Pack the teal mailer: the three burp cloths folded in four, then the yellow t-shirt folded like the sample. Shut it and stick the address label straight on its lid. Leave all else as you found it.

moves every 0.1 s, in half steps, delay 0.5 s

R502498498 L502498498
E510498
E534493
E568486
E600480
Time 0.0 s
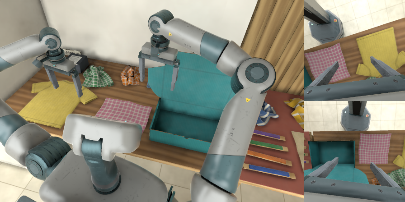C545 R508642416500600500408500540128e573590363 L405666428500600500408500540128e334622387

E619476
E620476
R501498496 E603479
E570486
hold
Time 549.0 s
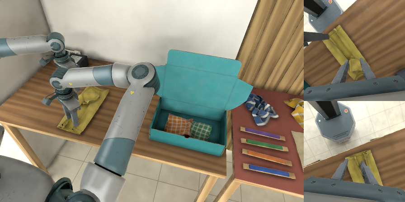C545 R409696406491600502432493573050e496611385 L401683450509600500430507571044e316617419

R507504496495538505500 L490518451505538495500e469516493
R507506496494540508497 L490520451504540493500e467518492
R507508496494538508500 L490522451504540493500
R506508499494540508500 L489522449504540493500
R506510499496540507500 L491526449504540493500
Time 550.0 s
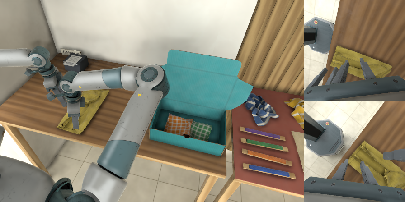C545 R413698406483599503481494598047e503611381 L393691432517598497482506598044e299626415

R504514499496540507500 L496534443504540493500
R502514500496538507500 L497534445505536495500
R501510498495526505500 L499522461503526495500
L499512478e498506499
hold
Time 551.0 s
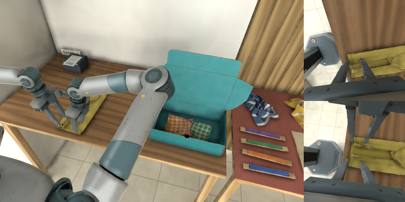C545 R413703406477597505527501596047e507612380 L391703414524597494527499596044e290635413

R501498498 L503498497
hold
R503498497
hold
R501498498
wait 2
R504506501 L499506502
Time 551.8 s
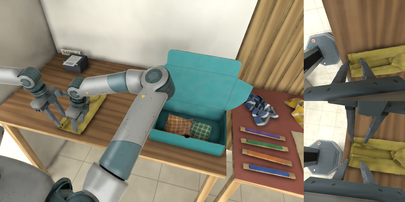C545 R414703406477597505527501596047e507612379 L391703414524597494527499596044e290635413

R509522510 L497522511
R510536514 L497536513
R503544512 L502542510
R497538505 L505536503
R496526499502500500497 L505522497
R498514499 L503512497
L503508495
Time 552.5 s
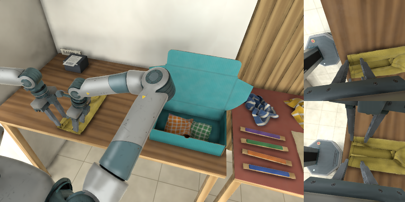C545 R415706407477597505527501596047e507614380 L391706415524597494527500596044e290637413

R501510496498500500495 L503508497500500500495
R501508496 L501506496
R501506496
L501504496
R501506496500500500494 L501504496499502502494
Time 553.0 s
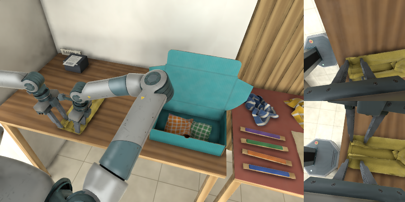C545 R414710408477597507527500596045e506616382 L391710416524597494527499596044e291639414

L500504494
R502504493500500500497
L500504494500500500500
R501504496498500500496 L499504494500500500494
R501506496
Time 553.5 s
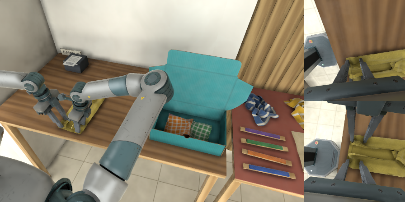C545 R414710408477597506527500596034e506617382 L391710416524597495527499596034e291639414

R501506496 L499504494498500500497
hold
R501504496500500500494 L501506496498500500496
R500504494
R500506494500500500497 L500504494
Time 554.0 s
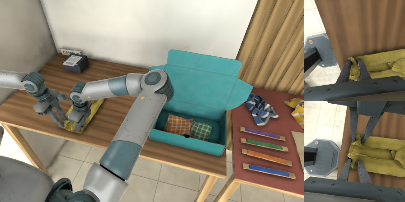C545 R414710408477597506527500596028e507617382 L391710415524597495527498596028e291639414

hold
R501506496498500500496 L500506494500500500493
R501504496
R501504496498500500497 L499504496
hold
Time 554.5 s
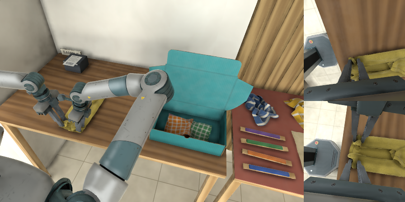C545 R414710408477597506527500596020e507616382 L391710415524597495527499596022e291639414

R500506494500502500493 L499504494498500500492
R500506492500502500493 L500504492498500500492
hold
hold
hold
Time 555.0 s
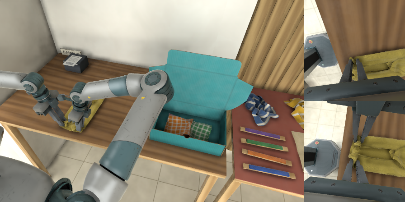C545 R414710408476597506527501596014e507617382 L391710415524597495527498596015e290639414

R503504495 L499506496
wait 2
R502496493496500499500 L499496494497500503500
R502488493494498500500 L496486493495500505500
R502484491492498502500 L496482493493500506500
R500482490492500502500 L498482490493500504500
R499486486492500502500 L499486486491500504500
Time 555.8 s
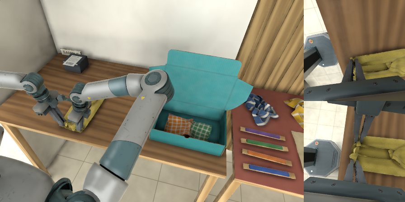C545 R414710407476597507528500596007e507616381 L391710414525597495527498596008e290639414

R497492480490500502500 L498490482491500504500
R496496474488500503500 L496494474490500502500
R494498467488500503500 L492496467488500503500
R492496459488500503500 L489498457488500503500
R490496451488500503500 L488498451488500503500
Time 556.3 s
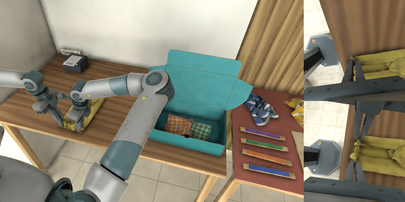C545 R414708406476597502527505596007e508616381 L390708413522597491527503596007e291638414

R488498445488500503500 L488498443488500503500
R488498443488500503500 L488498443488500503500
R492498459 L491498457
R496498476
hold
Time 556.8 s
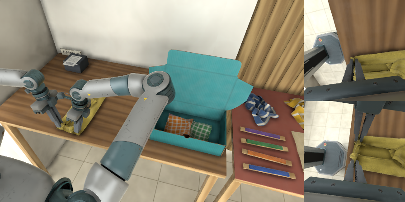C545 R412707400474596494527513595007e508618381 L389707407520597483527511596007e291638414

hold
hold
B496500500
B485500500
R499498496 B469500500
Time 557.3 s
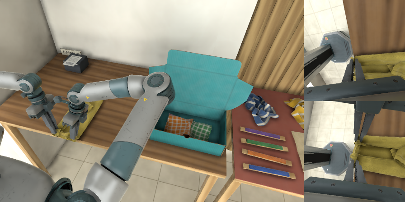C545 R410707392473596489527519595007e508619381 L387707399519596478527517595007e290639413

B455500500
B446500500
B443500501
B446500501
B456500500
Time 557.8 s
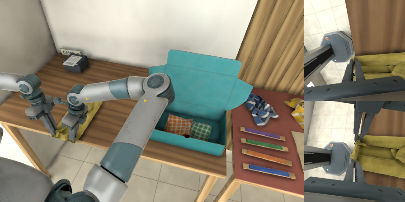C545 R409707387473595488527519594007e507619376 L386707394519596477527518595007e288639407

B469500500
B485500500
hold
hold
hold
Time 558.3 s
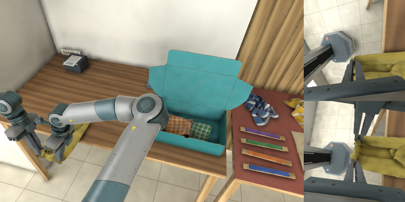C545 R402707358473596489526518595007e500619349 L378707366519596478527517595007e281639381

hold
hold
hold
hold
hold
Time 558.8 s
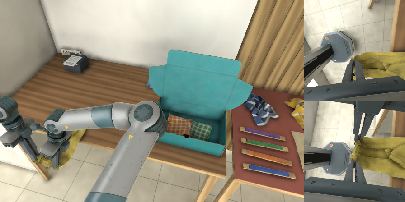C545 R401707356473596488527519594007e499619346 L378707364519596477527517595007e281639377

hold
hold
R504466509498500500500 L504466509498500500500
R508436523 L508436525
R513416538497500503500 L513416536496500501500
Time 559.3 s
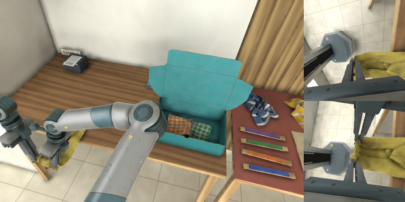C545 R401707356473596489526519595007e499619346 L378707363519596478527517595007e281639377

R516420541495500503500 L514418542494500501500
R516428550492502502500 L518428547492500502500
R517434553492500502500 L519436553492500502500
R517444560492500502500 L518444557492500502500e536476514
R517452562492500502500 L519452559492500502500e536478514
R519464561490500502500 L519464559492500502500
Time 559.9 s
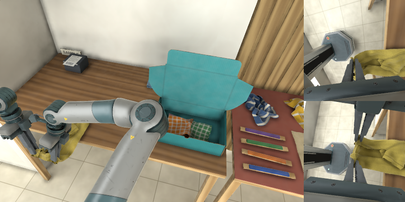C545 R403696361472595487526521594007e501616343 L379696368519595476527519595007e282634377

R519474561490500502500 L519474559490500502500
R519482561490500502500 L519482559490500502500
R519490559490500502500e478518518 L518488557488500503500
R519496559488500503500 L518496557490500502500
R519504559488500503500 L518504555490500502500
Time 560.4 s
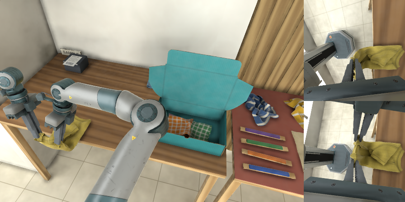C545 R406684374471594481526527593007e500616344 L383684380517594469526525593007e289629380

R519514559488500503500 L518514557490500502500
R516522558490500502500 L518522557488500503500
R516530556490500502500 L516530556489500505500e561518520
R515538552490500502500 L515538552491500504500e558524519
R514544548490500502500 L512544549491500504500e558526517
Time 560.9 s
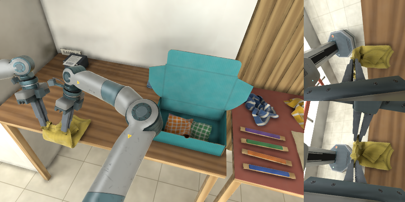C545 R410682387468591473525535590007e495620348 L387683393516591462526534591007e299631384

R511548543490500502500 L513548542490500502500
R509548537492500502500 L511548536492500502500
R508546531492502502500 L510546531494500501500
R508542525 L506540523496500501500
R507538519494500501500 L505538519496498501500
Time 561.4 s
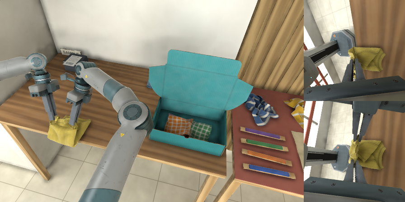C545 R413689399467588466524543587007e487629354 L390689405513588454525542587007e310635388

R505536513496500501500 L506536515496498501500
R502532510496500501500 L504534509495500503500
R503522505 L501522506
hold
R501502498 L501500498
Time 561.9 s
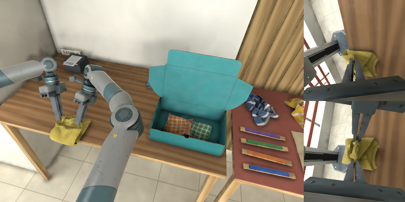C545 R415699406465585461524549584007e481638358 L391699412513585449525547585007e318642390

hold
hold
hold
hold
hold
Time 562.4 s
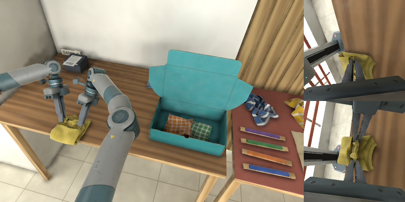C545 R416703408465584459524550583007e478641359 L392704414511584447524549584007e322645391

hold
R501498496498500500500
hold
R499498496500500500509 L500498498500500500509
R500498498500500500500 L500500498
R500500498498500500500 L500502498498500499497
R502502500 L501502498498498499492
R500502500496500501500
R503496503 L502496501498500500508
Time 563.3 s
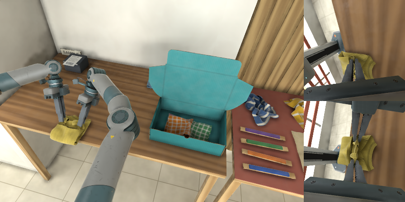C545 R416704408465584459524551583007e478642359 L392704414511584447524549584008e322645391

R504490507 L504490507
R505484513 L505482513
R507480519 L507478521
R506478523 L506478525502500500500
R509480527502500500500 L507480527
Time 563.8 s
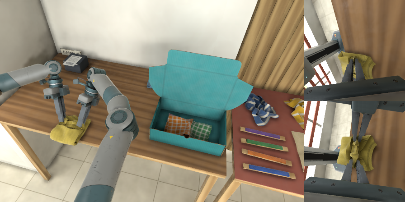C545 R415704408464583457524552582016e476643359 L392704414512583446524550583008e322646391

R509482527 L507482527
R509484529504500499500 L509482527504500499500e546490503
R509482529508500498500 L510482531510500498500e535486502
R510480531516500496500 L508480531516500498500e520478499
R510478531521500493500 L508478533522500497500e508476498
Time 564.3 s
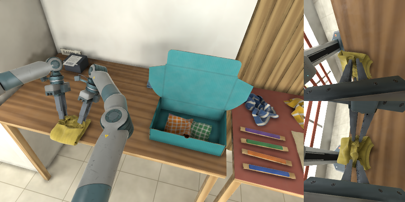C545 R417701412464583457524553582016e469642361 L393701418512583446524551583016e328644391

R510476531523500492500 L508476533524500496500
R508480523519500495500 L509480527517500496500
R505486513 L506486515
hold
L501498498502500500500
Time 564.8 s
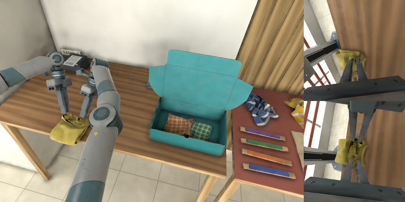C545 R418697419465586462524548584016e462640362 L394697425513586450525546585016e332640391

hold
L499498496
hold
hold
hold
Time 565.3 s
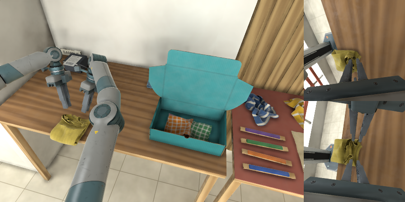C545 R419695424468590470526539589016e464636361 L396695429515590459526537589016e331638391

R502500493
hold
hold
hold
R492498477503500497500 L501498477504500501500
R486498458507498494500 L498500457509500502500
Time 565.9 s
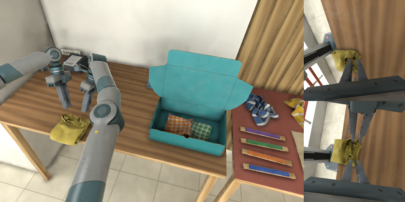C545 R419695424468590470525539589016e464636361 L396695429515590459526537589016e331638391

R483498440511498493500e580466480 L495500439511502503500
R483500430511498493500e575464477 L491500430513502503500
R481502424509498496500 L488502425511502501500
R482506420507500496500 L483504422510500500500e427494487
R483508422508500498500 L481508422508500498500e433492486
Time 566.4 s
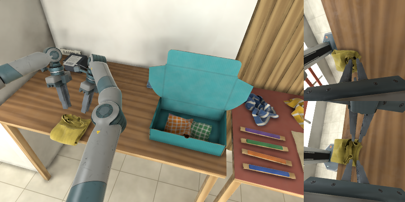C545 R418695421469591471526537589016e469635360 L396695427515591461526535590016e327637391

R484510426508500498500 L482510426507500496500
R486516435 L486516435
R489522449 L489522449
R493530463 L493528465500500500500
R496532474 L494530477
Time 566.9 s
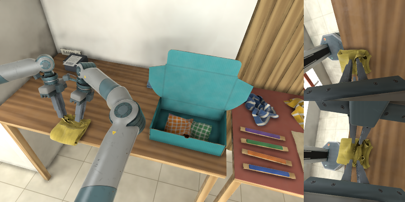C545 R414696406474594478527529592016e485627354 L393696412513594469526527593016e311635388

R499528486 L497528488
R502520500 L500522498
R504514509 L504514507
R504510517 L506510515
R505506521 L507506521
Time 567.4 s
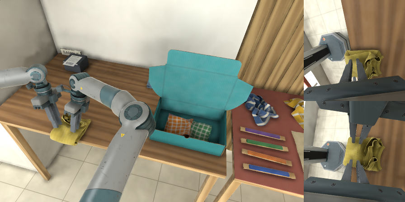C545 R412701396474595480526527593016e491627352 L390701402514595471526525593016e303637386

R506502525 L509502527
R510500531 L510500533
R511498536 L509498537
R512498540 L510498541
R513498542 L511498543e537500509
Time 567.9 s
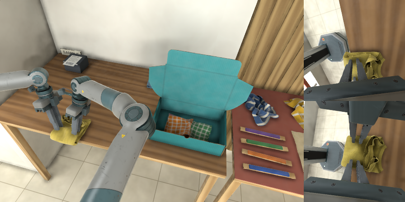C545 R412705398474594480526527593015e490630353 L391705404514594471526525593016e304639387

R511500545 L513498544e539502509
R511500545502500500500 L513498544e541500508
R513500542 L513500542
R513500542 L511500543
R513500542 L511500543
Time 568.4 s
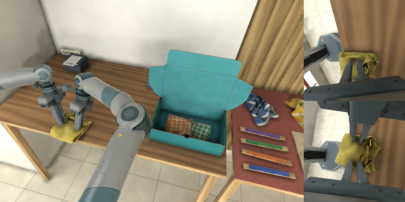C545 R414705406474594480526527593016e487632355 L393705412514594470526525593016e310640389

R511502543 L511502543
R510502541 L512502540
R511500536 L511500536
R510492531502500500500 L510492533
R509482527 L507484527
